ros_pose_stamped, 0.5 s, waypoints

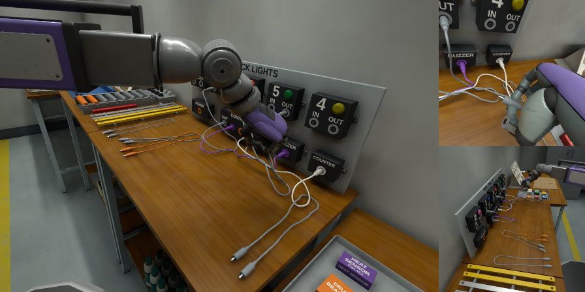R 624 -365 149, 18 22 -96, 69 -73 -4, 0, tips 17 37 105, 19 57 102, 7 33 70, -8 29 64, -17 31 56. Base. Camera 232 -633 390, 61 65 -46, 75 -66 6
pose: {position: {x: 0.6236, y: -0.3651, z: 0.1493}, orientation: {x: -0.920, y: -0.363, z: -0.128, w: 0.070}}
gripper: {position: 0.0000}
thumb: {thumb_x: 0.0168, thumb_y: 0.0374, thumb_z: 0.1047}
index: {index_x: 0.0194, index_y: 0.0570, index_z: 0.1016}
middle: {middle_x: 0.0068, middle_y: 0.0326, middle_z: 0.0698}
ring: {ring_x: -0.0077, ring_y: 0.0286, ring_z: 0.0641}
little: {little_x: -0.0166, little_y: 0.0314, little_z: 0.0561}
base: {forward: 0.0000, left: 0.0000, turn_left: 0.000}

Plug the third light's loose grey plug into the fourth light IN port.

pose: {position: {x: 0.7051, y: -0.3818, z: 0.1734}, orientation: {x: -0.974, y: -0.084, z: -0.209, w: 0.022}}
thumb: {thumb_x: 0.0218, thumb_y: 0.0632, thumb_z: 0.0817}
index: {index_x: 0.0243, index_y: 0.0363, index_z: 0.0846}
middle: {middle_x: 0.0068, middle_y: 0.0327, middle_z: 0.0696}
ring: {ring_x: -0.0079, ring_y: 0.0287, ring_z: 0.0629}
little: {little_x: -0.0159, little_y: 0.0315, little_z: 0.0565}
base: {forward: -0.0001, left: 0.0000, turn_left: 0.000}
